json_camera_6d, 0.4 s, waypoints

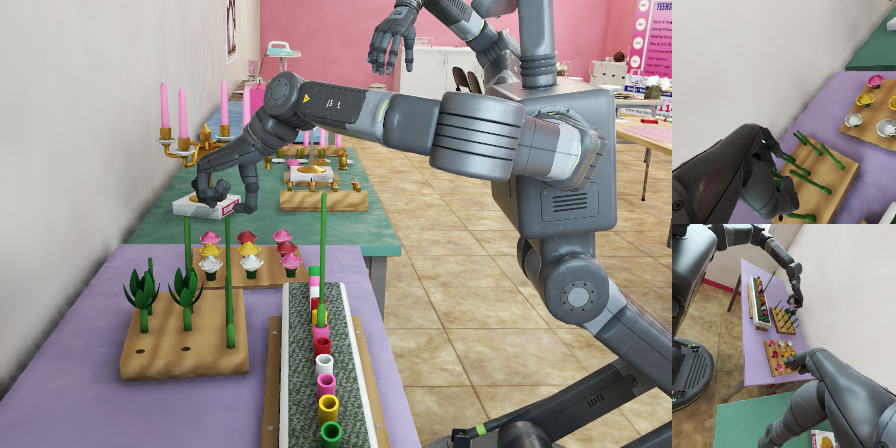R 143 -358 1547, -3 96 29, -53 23 -81, 96, tips 15 -12 123, 21 106 124, 4 106 125, -13 107 122, -28 104 102. L -178 -18 1068, -12 94 32, 95 20 -23, 17, tips 17 -25 106, 17 -69 108, 6 -43 74, -10 -40 66, -22 -39 59. Base. Camera 501, 3 -96 -29
{"right": {"position": [0.143, -0.358, 1.547], "rotation": [0.847, 0.178, -0.501, -0.531, 0.233, -0.814], "gripper": 0.096, "thumb": [0.015, -0.012, 0.123], "index": [0.021, 0.106, 0.124], "middle": [0.004, 0.106, 0.125], "ring": [-0.013, 0.107, 0.122], "little": [-0.028, 0.104, 0.102]}, "left": {"position": [-0.178, -0.018, 1.068], "rotation": [0.277, -0.274, 0.921, 0.953, 0.200, -0.227], "gripper": 0.017, "thumb": [0.017, -0.025, 0.106], "index": [0.017, -0.069, 0.108], "middle": [0.006, -0.043, 0.074], "ring": [-0.010, -0.040, 0.066], "little": [-0.022, -0.039, 0.059]}, "base": [0.000, 0.000, 0.000]}

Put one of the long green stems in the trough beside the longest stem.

{"right": {"position": [0.143, -0.358, 1.547], "rotation": [0.847, 0.178, -0.501, -0.531, 0.234, -0.814], "gripper": 0.096, "thumb": [0.015, -0.012, 0.123], "index": [0.021, 0.106, 0.124], "middle": [0.004, 0.106, 0.125], "ring": [-0.013, 0.107, 0.122], "little": [-0.028, 0.104, 0.102]}, "left": {"position": [-0.177, 0.005, 1.076], "rotation": [0.277, -0.274, 0.921, 0.953, 0.199, -0.227], "gripper": 0.007, "thumb": [0.018, -0.030, 0.106], "index": [0.018, -0.060, 0.108], "middle": [0.006, -0.044, 0.074], "ring": [-0.010, -0.040, 0.066], "little": [-0.021, -0.039, 0.059]}, "base": [0.000, 0.000, 0.000]}
